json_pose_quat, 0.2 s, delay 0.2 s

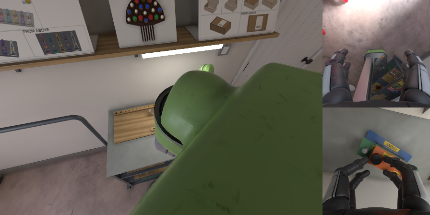R 144 -792 955, 0 0 -100, 59 81 0, 34, tips 18 -25 146, 18 25 147, -18 24 146, -18 -25 146. L 47 569 1060, 0 0 -100, 100 -9 0, 126, tips 18 74 147, 18 -74 147, -18 -74 147, -18 74 147. Base. Head -60 52. Camera 68 -68 1662, 31 -54 -78, -87 -50 0
{"right": {"position": [0.144, -0.792, 0.955], "rotation": [0.001, -0.309, -0.951, -0.001], "gripper": 0.034, "thumb": [0.018, -0.025, 0.146], "index": [0.018, 0.025, 0.147], "middle": [-0.018, 0.024, 0.146], "ring": [-0.018, -0.025, 0.146]}, "left": {"position": [0.047, 0.569, 1.060], "rotation": [0.000, 0.739, 0.674, -0.002], "gripper": 0.126, "thumb": [0.018, 0.074, 0.147], "index": [0.018, -0.074, 0.147], "middle": [-0.018, -0.074, 0.147], "ring": [-0.018, 0.074, 0.147]}, "base": [0.000, 0.000, 0.000], "head": [-1.049, 0.901]}

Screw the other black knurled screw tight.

{"right": {"position": [0.146, -0.775, 0.955], "rotation": [0.002, 0.173, -0.985, 0.000], "thumb": [0.018, -0.026, 0.146], "ring": [-0.018, -0.024, 0.146]}, "left": {"position": [0.047, 0.569, 1.059], "rotation": [0.000, 0.739, 0.674, -0.003]}, "head": [-1.051, 0.901]}
